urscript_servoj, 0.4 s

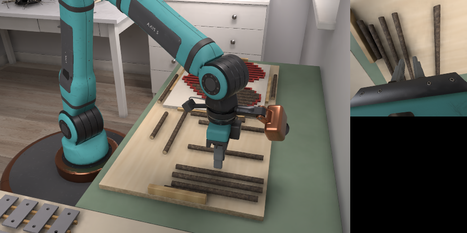R joints 48 9 104 0 66 -27, 509 -492 62, 0 0 -100, 35 94 0, 22. Camera 371 -1155 603, 4 85 -52, 100 -6 -2
servoj([0.8317, 0.1655, 1.8218, 0.0027, 1.1512, -0.4795])
rq_move(204)

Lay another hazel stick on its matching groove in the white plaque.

servoj([0.8404, 0.1782, 1.8225, 0.0004, 1.1364, -0.4871])
